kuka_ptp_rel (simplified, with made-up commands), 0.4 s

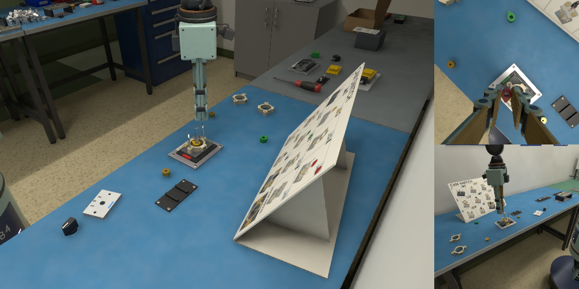R joints -25 25 115 1 40 15, 623 280 123, 0 0 -100, 18 -98 -1, 20. Torso joints 46. Base. Camera 764 -453 553, -11 80 -59, 99 13 -1

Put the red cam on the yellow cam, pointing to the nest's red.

PTP_REL {A1 1.47, A2 -1.07, A3 2.19, A4 -0.13, A5 -1.43, A6 -35.54}
GRIP(17.2)
